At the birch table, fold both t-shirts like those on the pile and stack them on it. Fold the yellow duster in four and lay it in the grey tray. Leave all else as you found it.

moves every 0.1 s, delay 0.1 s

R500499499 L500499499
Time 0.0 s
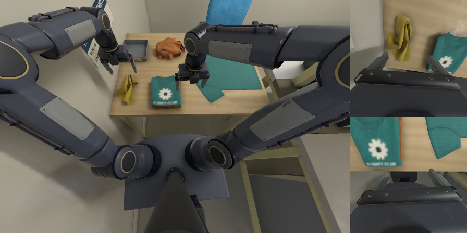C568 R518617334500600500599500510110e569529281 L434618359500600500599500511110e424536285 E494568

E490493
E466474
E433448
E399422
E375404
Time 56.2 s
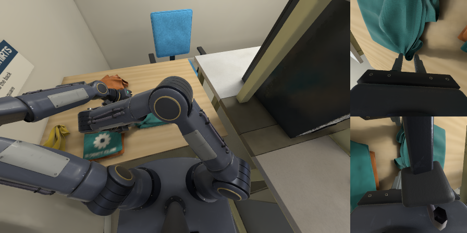C558 R450636323537582544584450522030e499555294 L443636355540584537416550477030e398548268 E495558

R490478497 L490478496e495500485
R493474498500500500500 L493474497e497499486
R497480498 L497480498e499499491
hold
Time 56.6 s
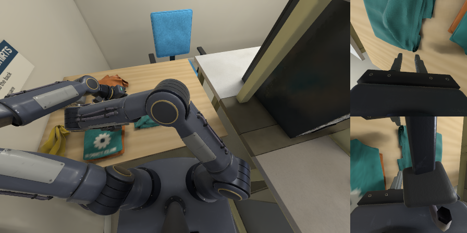C558 R445628322537582544584450523034e498555292 L439627354540584537416550477034e397548262 E495558

R501498499 L501498500
hold
R501499500500500500503
R508498501499500503500 L508497501499501503500
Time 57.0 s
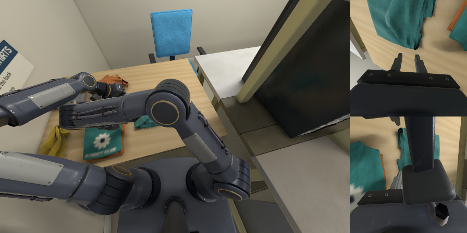C558 R445625321537582543584450523034e498554291 L438625354540584537416550477034e396548261 E495558

R517495503498500507505 L517495503496501507505
R529493505497500512500 L528493506493502511500
R537493506496500516503 L535493507491502514508
R541494507495501518500 L539494508489502516500
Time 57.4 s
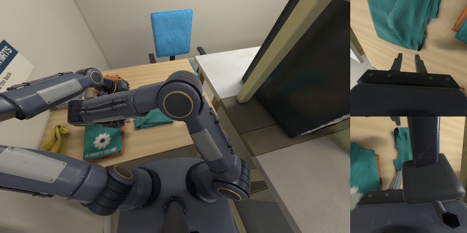C558 R453624323527587541589461524042e515545295 L446624356531590530411539476042e402546271 E495558

R540496508494501517500 L539496508489501516500
R540498508494500517500 L540498509490501517500
R540499509494500517503 L540500509490502516503
R541504508494500517500 L542504509490501516500
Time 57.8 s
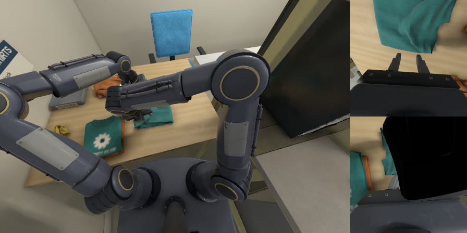C558 R467623326507594534595483526042e534538295 L459623359513598517405517473042e409548286 E495558

R541510510494500516500 L542510509490500515500
R540516510494500515500 L540517509491500514500
R536520509494500514500e542502494 L536521508492500513500
R529519506496500511500e531504497 L530520506493500511500
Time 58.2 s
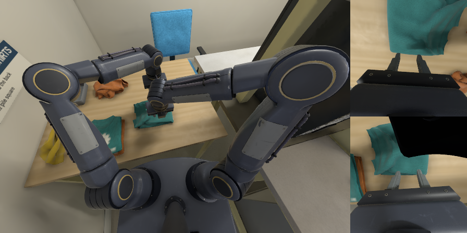C558 R483626331485595526596508526045e557535291 L476626363492600502404492474045e427554306 E495558

R522515504497500508500 L523515504495500508500
R511508502498500504500 L511508502498500504500
hold
R500500499500500500500 L499500499500500500500
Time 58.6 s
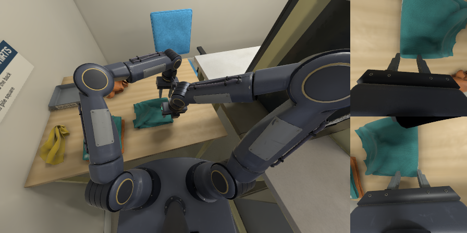C558 R493633333473594521594521525045e567536290 L485633365479598495406479475045e441561316 E495558

hold
hold
R500502500 L501502500
R501505499 L501505500
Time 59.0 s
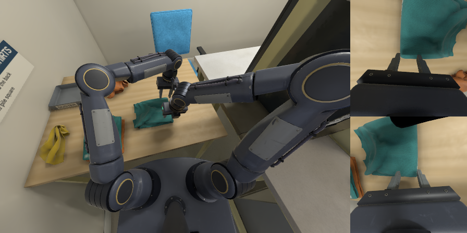C558 R493633333473594521594521525045e567536290 L485633366479598495406479475045e441561316 E495558

R502509499 L501509500
R503512498 L501511499
R502513498 L501513499
R502513499 L501514499
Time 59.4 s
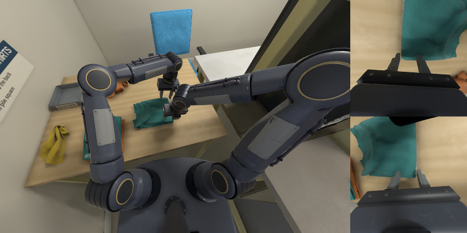C558 R494637333473594521594521525045e566537292 L486637366479598495406479475045e442563317 E495558

R500512499 L500514499
R500513499 L500513499
R500511499 L500511499
R500507499 L500508499
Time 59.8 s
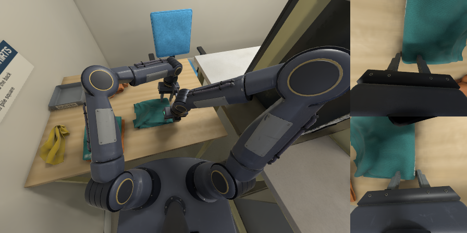C558 R494642333473594521594521525045e564537294 L486643366479598495406479475045e442565318 E495558

R500503499 L500504500
hold
hold
hold
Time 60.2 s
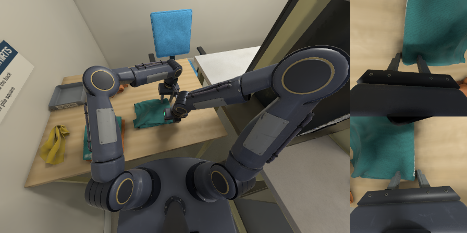C558 R494644333473594521594521525045e563538296 L486644366480598495406479475045e442566319 E495558

R500501499500500500496 L499502499500500500496
R499501499
R498501499500500500491 L498502499500500500491
R497500498 L496501499
R496499499500500500495 L496501499500500500494
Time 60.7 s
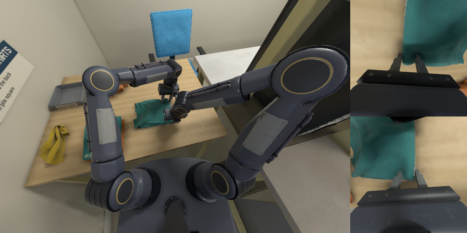C558 R494644333474594522594521525036e563538296 L486645366480598495405479475036e441565319 E495558

R496499499 L496500498
R497499499500500500494 L497500498500500500495
R498499498 L496500498
R498500498500500500495 L497500499500500500494
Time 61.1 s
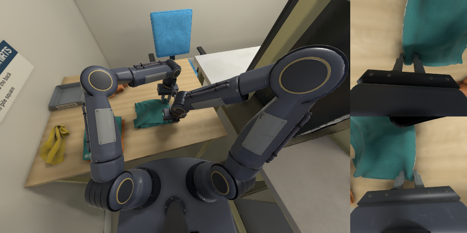C558 R492644332474594521594521525025e562538296 L485645365480598494406479475026e441565318 E495558

R497500498 L496500499
R497500498500500500495 L497501499500500500494
R497499499 L496501498
R497499499500500500492 L497501498500500500492
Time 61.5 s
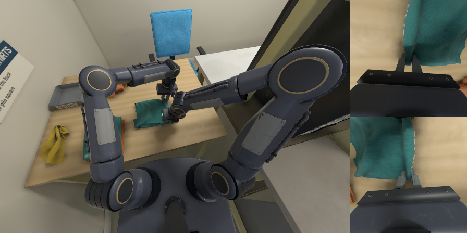C558 R491644332474594521594521525016e562538296 L484644365480598494406479475016e440565318 E495558

R495499498500500500492 L495500498501500500492
R495500497500500500495 L495501498501500500495
R496501498 L495501499500500500495
L497501499
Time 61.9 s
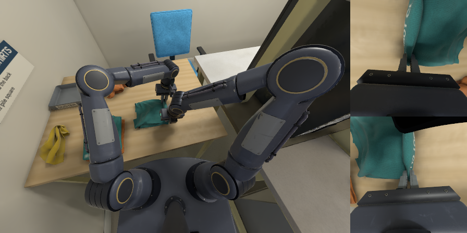C558 R490643332473594522594521525007e561537296 L482644365479598495406479475009e439564317 E495558

hold
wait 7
R499500498 L499500499
R498493498 L498493499
R497484498500500499500 L496483498501500499500
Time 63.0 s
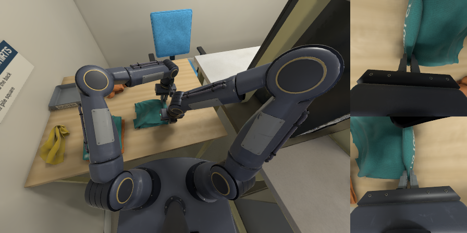C558 R490643332474594522594521525007e560537296 L482644365480598494406479475009e438564317 E495558

R494473497 L494472498501500498500
R491466496500500498500 L492466497501500498500e489488489
R489463496501500497500 L490463497501500497500e487488488
R487464496501500497500 L488463496501500497500
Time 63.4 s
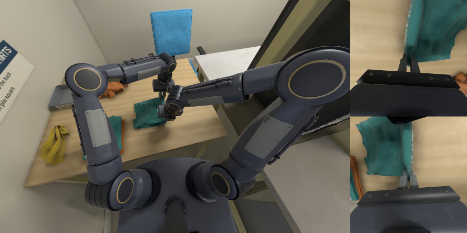C558 R488634331475594522595519525007e562536292 L480634364482598495405481475009e435560314 E495558

R484465495501500495500 L485465495501500495500
R482467495501500494500 L483467495501500494500
R479469494502500493500 L480468495502500493500
R479471495502500493500 L479470495502500493500
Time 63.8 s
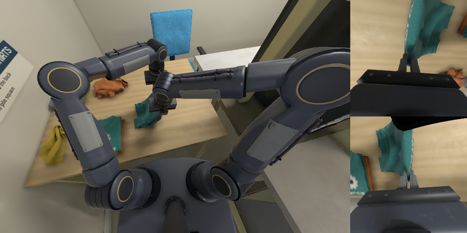C558 R480618329482596524596511526007e558534290 L473618362489599497404489474009e427552304 E495558

R478470494502500492500 L478470494502500493500
R479470495502500492500 L478470494502499493500
R480470495503498492500 L479470495502498492500
R481469495503496492500 L479468495502497492500
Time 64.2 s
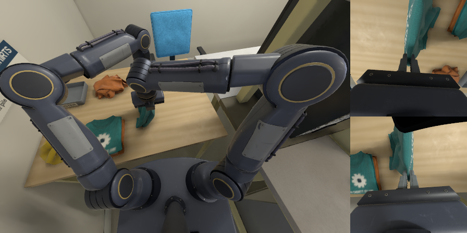C558 R473607327492596526597501526007e551534291 L465608361498600500403498474008e421549297 E495558

R482469495503496493500 L480469495502496492500
R484470496502496493500 L480469495502496492500
R486471497503495492500 L479471495503495492500
R488473498503493491500 L479472495503493492500
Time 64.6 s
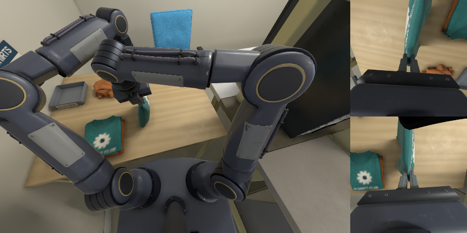C558 R465594326500596529595490531007e541535292 L456595359510599503405511469008e415545288 E495558

R492477499503491493500e484504503 L480477495503490494500
R496481501503488495500 L482481495503488495500
R498484502504486495500 L484483495503487495500
R498485502504486495500 L484484495503486496500
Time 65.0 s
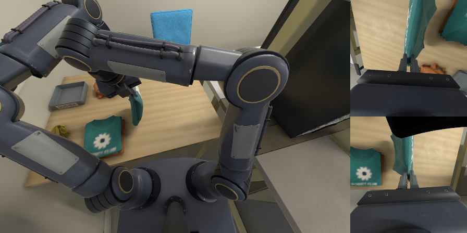C558 R461585326506594533589480542007e535536292 L448585357519598510412521458008e412542279 E495558

R497486503503486495500 L483486495503486496500
R497487504503487495500 L484488495503486496500
R497490504504487495500 L484490494503486495500
R497492503503486496500 L483492494503487495500
